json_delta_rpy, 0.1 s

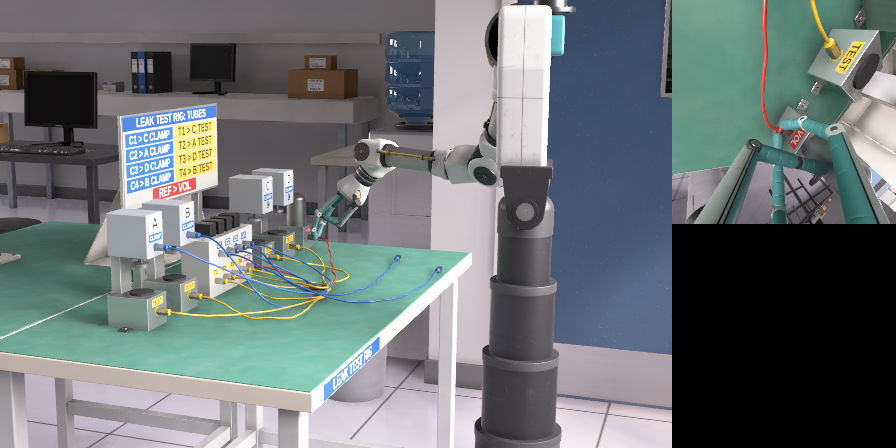R 558 -732 40, 64 -12 -76, 75 -13 65, 38, tips 0 53 154, 11 -7 197, -8 -6 197. Base. Camera -21 1854 562, 19 -96 -18, -98 -20 0

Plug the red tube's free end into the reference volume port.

{"arm": {"position": {"x": -1.5, "y": 0.2, "z": -0.5}}}
